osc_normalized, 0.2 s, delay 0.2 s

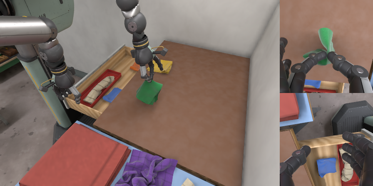R 324 -196 901, 0 0 -100, -100 7 0, 60, tips 0 -39 145, 23 38 147, 0 38 147, -23 38 146. L 617 5 976, 26 2 -96, 5 -100 -1, 0, tips 0 11 145, 23 -78 145, 0 -7 147, -23 -78 145. Base. Camera 844 -506 1429, -34 63 -70, 89 46 -2

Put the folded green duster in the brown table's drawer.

[0.000, 0.000, 0.000, 0.000, 0.000, 0.000, 0.04, 0.000, 0.000, 0.000, 0.000, 0.000, 0.000, 0.000, 0.000, 0.000, 0.000, 0.000, 0.000, -0.182, 0.086, -0.001, -0.013, 0.040, 0.025, 1.00, 0.000, 0.000, 0.000, 0.000, 0.000, 0.000, 0.000, 0.000, 0.000, 0.000, 0.000, 0.000, 0.000, 0.000, 0.000]
